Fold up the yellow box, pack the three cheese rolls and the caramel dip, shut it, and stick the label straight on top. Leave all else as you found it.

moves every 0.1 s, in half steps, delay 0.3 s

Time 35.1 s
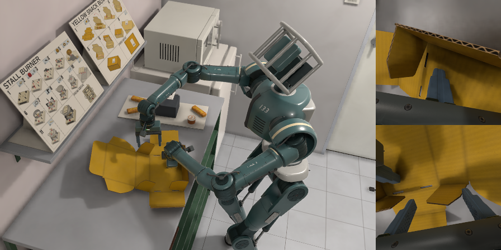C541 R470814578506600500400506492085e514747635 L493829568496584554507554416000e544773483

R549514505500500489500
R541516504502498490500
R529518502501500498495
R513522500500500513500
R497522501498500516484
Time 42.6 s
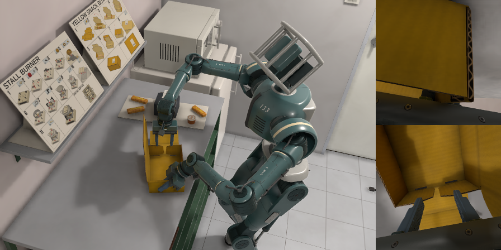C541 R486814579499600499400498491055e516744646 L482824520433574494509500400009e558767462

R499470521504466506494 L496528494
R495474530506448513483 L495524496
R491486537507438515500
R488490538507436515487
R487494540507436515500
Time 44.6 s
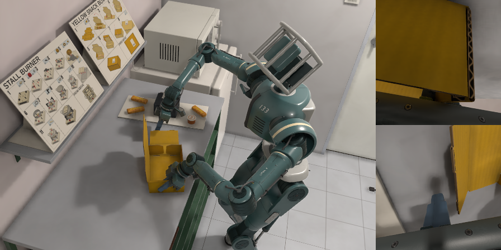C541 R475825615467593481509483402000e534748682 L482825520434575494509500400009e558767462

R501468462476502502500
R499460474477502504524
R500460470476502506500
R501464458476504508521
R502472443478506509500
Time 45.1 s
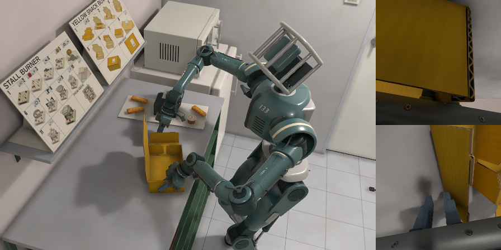C541 R476823602467587464508464407024e533751681 L482825520434575494509499400009e558767462

R503478433480506508513
R504486425486504508500
R504492425493504506503e469512463 L497524497
R505500429501504504500e463506455
R503506439507504505495e464510448
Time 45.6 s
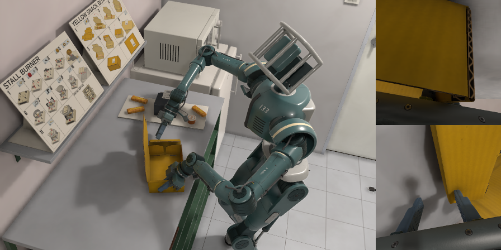C541 R477814591459576449507447416061e534752682 L482825520434575494509499400009e558767462

R502520460527504512500e462510441
R497530484546508519483e459502432
R495536502555508524500e460500424
R494538517557506525482e467498428
R494536528551504519500
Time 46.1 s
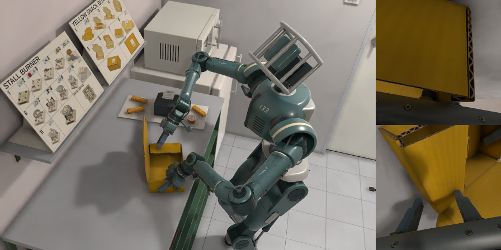C541 R479813575453574451507448415059e525755670 L482825520434575494509499400009e558767462

R495528532542502513471
R493518525525502507500
R494516523
hold
hold
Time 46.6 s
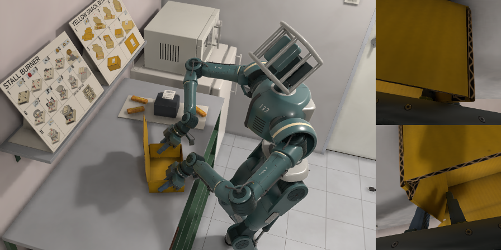C541 R479821577435575489510494401025e518754653 L482825520434575494509500400009e558767462

R492518521
R492524521
R492530521
R492536521
R492542521
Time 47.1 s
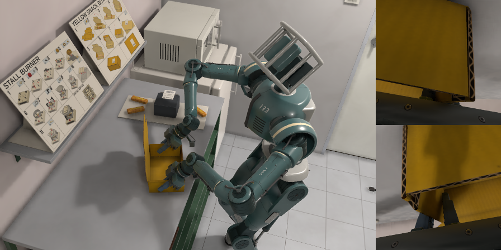C541 R479822578433574492510498400015e518755652 L482825520434575494509500400009e558767462

R493548519
R493552519
R493552519505502493497
R493550519
R493550519
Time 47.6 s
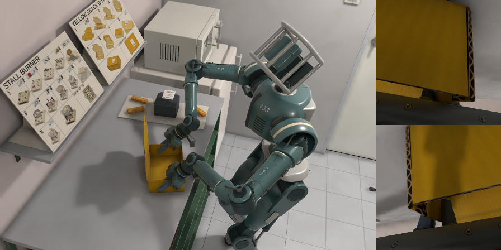C541 R479823578432573492509498400011e518756653 L482825520434575494509500400009e558767462

R493550519
hold
hold
hold
R497522509 L497512497
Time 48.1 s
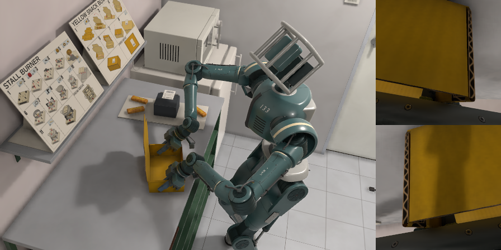C541 R479825578433574494508500400010e518757651 L482825520434575494509500400009e557767462

R499504504501498498500 L502502501
R501500509500494500500 L510498508501496498500
R503498516497490501500 L522498516502492501500
R504498518497488501500 L528498521502488501500
R505500517499488502524 L527500519503490499525
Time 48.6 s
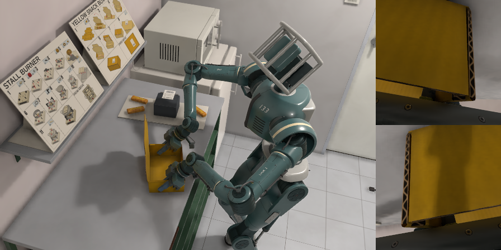C541 R479825579435576495508501400010e517756651 L482825520435575494509499400009e558767462

R502500511500492500500 L516500510503494499500
L508502503
hold
hold
hold
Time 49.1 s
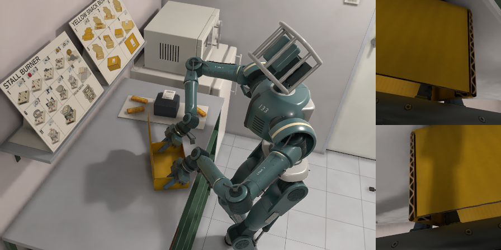C541 R480825583435576489517500401023e520755658 L488824525435575489517500401022e556768465

R500498500 L499498502
R500474500496504499500 L499474504501500498500
R499448502493510495500 L500448506507496494500
R505436504485524484500 L507430505521486482500
R512436507475536474503 L515430499536476471500
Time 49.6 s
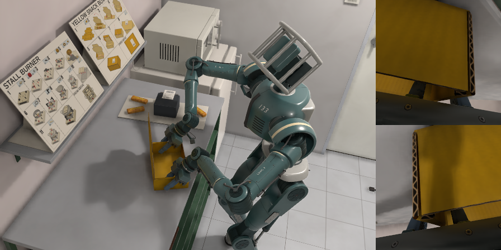C541 R480824583436576489517500401033e520754658 L488824525436576489517500401034e556768464

R513442511469544467500 L516436491542470466500
R509448516467544467504 L513446481540466466497
R502456524467542467500 L508458471540464466500
R496462535466542466504 L507466464540464466500
R493466542464540465500 L504470459540462466500
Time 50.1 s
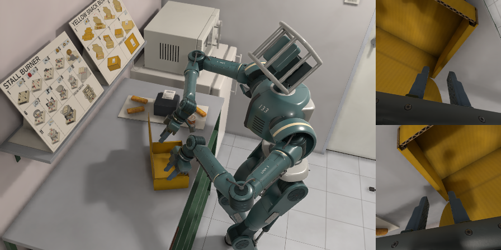C541 R482808584449585490487481403040e521748662 L491807525453588501537520409034e557761461

R492468544464538465505 L504470459538462465500
R490468543464540464500 L503470458538462465500
R485468541464540464500 L500472460540460466497
R477472534464540465500 L493474466540460466500
R466476524464538465500 L487478472538462465500
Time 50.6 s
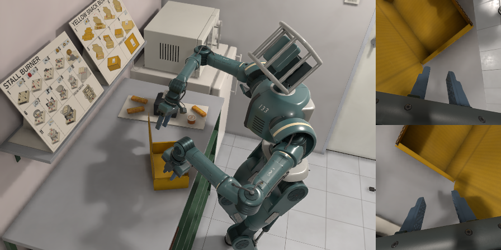C541 R481798594471593476445464425049e528747674 L493797515477595523572532438031e562758456

R447482510464540465500e493504495 L476482483538462465500
R431488496464540465503 L467488492540462466500
R421492488464540465500 L459490496540462466500
R420494486466538466500 L453492500538462467500
R423494489467536469500 L452492508538462467500
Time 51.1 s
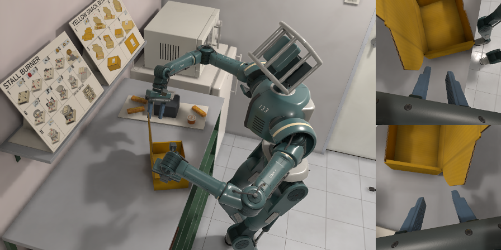C541 R473792600487589456415467458049e532749679 L490791508491587549594524475028e564759455

R434496489473530475500 L455492518534464470497
R465498481484518486500 L465494543522478480500
R493498472 L476498570509490493500
R507500469 L486500584
R508500471 L490500579500500500485
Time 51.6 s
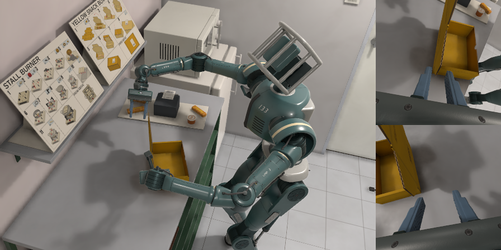C541 R453790597493575434401489498052e524753668 L478789510493566575599495514025e557763462

R505500481 L491500565
L492500550499500502483
L495500530
hold
L500500506502500501500
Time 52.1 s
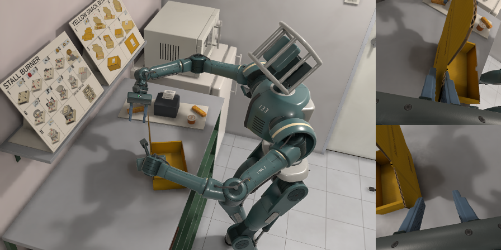C541 R454790590493574433401490499052e523753665 L474789529493564576598492516006e551764469

R504502495498500499500
R523500496494494493500
R545500493490488486508 L499500504
R551500483488482481500
R545500470485480477504
R544496450485484482500
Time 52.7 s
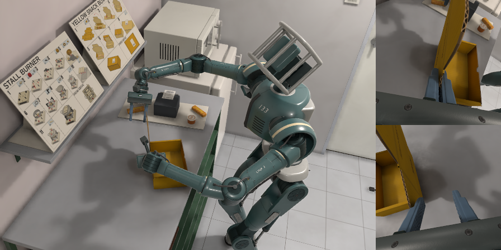C541 R455790590495573432400491498052e523754665 L474789531492564576598493516002e550765470

R543496441490490488490
R535496438494494493500
R526498441497498497480
R514500450
R503500463500500500481
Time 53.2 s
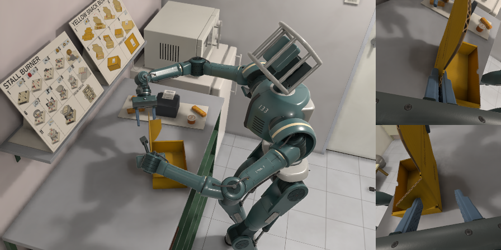C541 R467789583515565426401505485056e522757663 L474789531493564577599493515003e550765470

R498500476
R495500483500500500482
R495500492 L502500501
R493500495500502500493
hold
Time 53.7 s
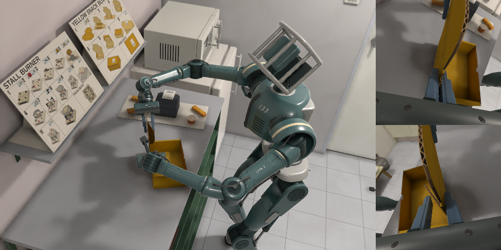C541 R470789572517564425402507483023e520758659 L473789531492564576598493516002e550765470

R499500497500500500497
hold
hold
hold
L501500503501500498521
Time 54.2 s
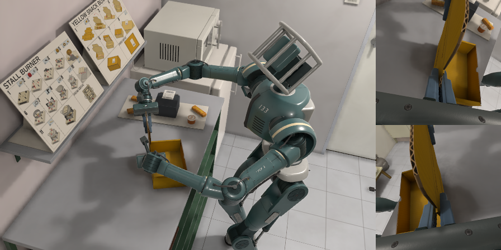C541 R469789571517564425402507484008e520758657 L474789531492564576598493516002e550765470

hold
L500500500500500500500
hold
hold
hold
L501500485500500500505
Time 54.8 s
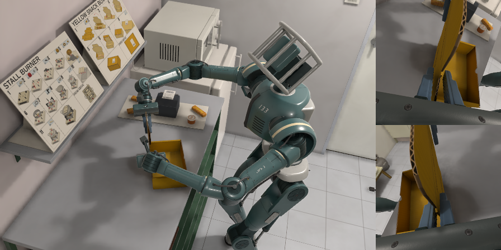C541 R469789571517564425402507483007e520758657 L474789531492564576598493516018e550765470

L504500459497498501500
L508500431497498501507
L512500410496498501500
L510502410495498502504
L507500422495498502500
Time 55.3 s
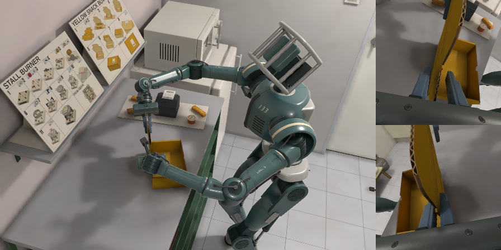C541 R469789571517564425402507484007e520758657 L474789529492564576598493516028e551764469

L493500444495496507507
L466500466494496515500
L447502487492496521506
L442502502492496523500
L456502522494496517500e483494517
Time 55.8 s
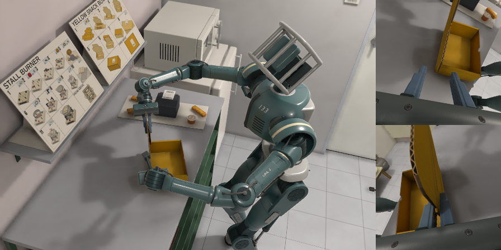C541 R469789571517564425402507484007e520758657 L476789507488567573598497519046e557763462

L482502544499500508500e490498511
L512500554505504498504
L545498546510508484500
L556496544510508478506
L548496560510508478500
